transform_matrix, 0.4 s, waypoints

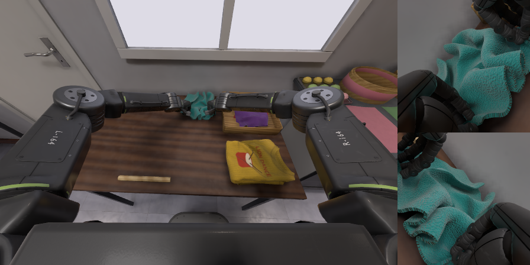R 654 -66 793, 7 2 -100, 95 31 7, 0, tips 13 37 102, 18 42 105, 3 44 106, -11 39 103, -23 40 91. L 655 66 791, 8 -3 -100, -92 39 -8, 4, tips 13 -31 103, 17 -47 105, 4 -48 105, -10 -43 103, -23 -44 92. Base. Head 0 54. Camera 129 0 1337, 59 0 -81, 0 -100 0
right matrix: -0.312 0.948 0.068 0.654 0.950 0.311 0.020 -0.066 -0.002 0.071 -0.997 0.793; gripper: 0.000; thumb: 0.013 0.037 0.102; index: 0.018 0.042 0.105; middle: 0.003 0.044 0.106; ring: -0.011 0.039 0.103; little: -0.023 0.040 0.091
left matrix: -0.394 -0.916 0.079 0.655 -0.919 0.393 -0.027 0.066 -0.006 -0.083 -0.997 0.791; gripper: 0.004; thumb: 0.013 -0.031 0.103; index: 0.017 -0.047 0.105; middle: 0.004 -0.048 0.105; ring: -0.010 -0.043 0.103; little: -0.023 -0.044 0.092
base: 0.000 0.000 0.000
head: 0.002 0.941

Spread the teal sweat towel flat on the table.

right matrix: -0.312 0.948 0.058 0.644 0.950 0.311 0.020 -0.073 0.001 0.062 -0.998 0.825; thumb: 0.015 0.051 0.096; index: 0.017 0.032 0.100; middle: 0.004 0.037 0.103; ring: -0.011 0.039 0.102
left matrix: -0.395 -0.916 0.076 0.645 -0.919 0.394 -0.027 0.077 -0.005 -0.081 -0.997 0.825; gripper: 0.000; thumb: 0.015 -0.049 0.096; index: 0.017 -0.035 0.101; middle: 0.003 -0.042 0.103; ring: -0.010 -0.041 0.103; little: -0.023 -0.043 0.092
head: 0.004 0.940
